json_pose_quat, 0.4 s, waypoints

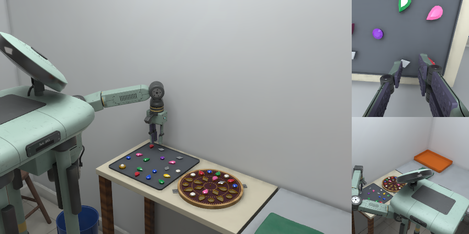R 742 -78 67, 0 -1 -100, 5 100 -1, 27. Base. Camera -656 -950 913, 80 44 -41, 49 -87 2
{"arm": {"position": [0.742, -0.078, 0.067], "rotation": [0.002, -0.025, -1.000, 0.004], "gripper": 0.027}, "base": [0.000, 0.000, 0.000]}

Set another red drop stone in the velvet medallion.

{"arm": {"position": [0.763, -0.035, 0.050], "rotation": [0.000, -0.029, -1.000, 0.001]}}
